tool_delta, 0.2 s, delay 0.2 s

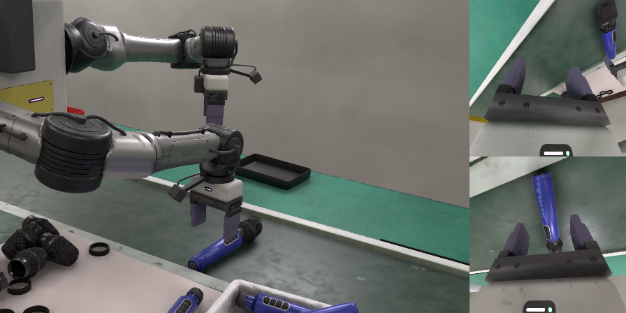R -8 508 1046, 0 100 0, -81 0 58, 72. L -29 348 1307, 0 100 0, 12 0 -99, 72. Camera 581, 2 32 95, 100 -7 0

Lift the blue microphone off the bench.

R497499540500500501482 L500500500500500500500
